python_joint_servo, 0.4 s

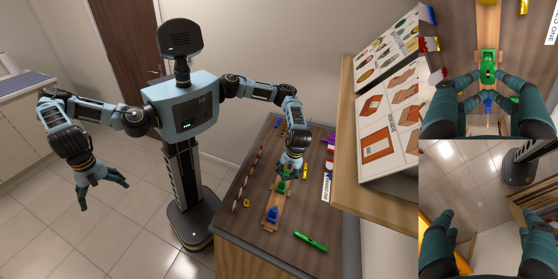R joints 64 135 -49 135 -62 92 97, 224 -431 1196, 0 0 -100, 0 100 0, 112, tips 19 -66 131, 19 66 131, -19 66 131, -19 -66 131. L joints 75 52 -80 101 -100 89 73, 482 228 1023, 0 -1 -100, 91 42 0, 20, tips 19 18 130, 19 -19 131, -19 -6 126, -19 6 126. Torso joints 811. Base. Camera 725 -353 1725, -62 43 -66, 60 80 -3
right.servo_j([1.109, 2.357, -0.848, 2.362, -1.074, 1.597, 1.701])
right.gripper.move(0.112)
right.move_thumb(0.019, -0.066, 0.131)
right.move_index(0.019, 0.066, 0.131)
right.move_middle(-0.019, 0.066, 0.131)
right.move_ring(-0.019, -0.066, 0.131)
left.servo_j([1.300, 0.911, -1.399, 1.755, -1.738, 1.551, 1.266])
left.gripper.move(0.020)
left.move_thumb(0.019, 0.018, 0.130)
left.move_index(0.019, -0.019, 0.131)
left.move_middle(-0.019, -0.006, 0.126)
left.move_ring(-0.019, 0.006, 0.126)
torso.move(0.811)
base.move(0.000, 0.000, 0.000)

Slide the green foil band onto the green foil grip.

left.servo_j([1.283, 0.909, -1.408, 1.749, -1.754, 1.529, 1.264])
left.gripper.move(0.006)
left.move_thumb(0.019, 0.006, 0.126)
left.move_index(0.019, 0.001, 0.123)
left.move_middle(-0.019, -0.001, 0.124)
left.move_ring(-0.019, 0.001, 0.124)
